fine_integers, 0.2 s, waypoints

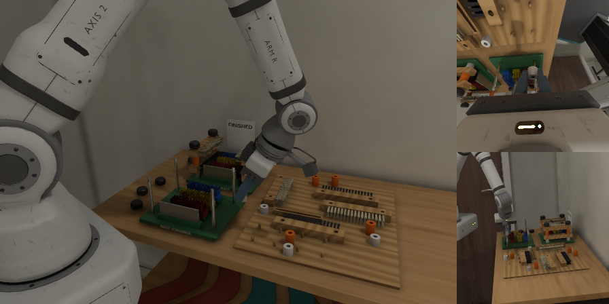R 448 -61 126, -17 46 -87, -94 -35 -1, 19. Camera -41 -498 491, 66 65 -38, 69 -72 -2
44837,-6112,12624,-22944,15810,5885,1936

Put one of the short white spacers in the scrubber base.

43474,-3247,15096,-22702,15940,5975,39
